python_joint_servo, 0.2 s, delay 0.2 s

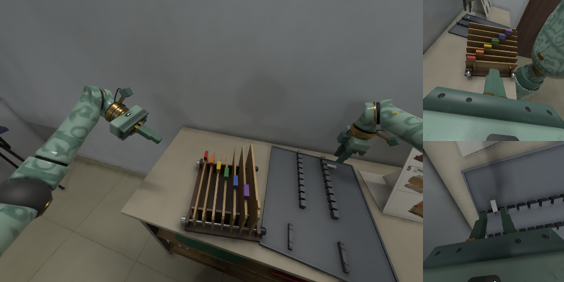R joints 89 50 -87 43 -120 98 -105, 580 -525 864, 0 1 -100, -93 37 0, 30. L joints 64 33 -30 74 157 -129 -24, 528 174 1009, -27 -82 -50, -95 31 1, 0. Torso joints 278. Base. Head 0 42. Camera 175 0 1320, 74 0 -67, 0 -100 0
right.servo_j([1.554, 0.877, -1.514, 0.757, -2.102, 1.706, -1.838])
right.gripper.move(0.030)
left.servo_j([1.124, 0.581, -0.530, 1.292, 2.745, -2.256, -0.417])
left.gripper.move(0.000)
torso.move(0.278)
base.move(0.000, 0.000, 0.000)
head.move(0.001, 0.734)

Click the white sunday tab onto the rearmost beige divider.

right.servo_j([1.493, 0.852, -1.497, 0.720, -2.081, 1.638, -1.824])
head.move(0.002, 0.736)
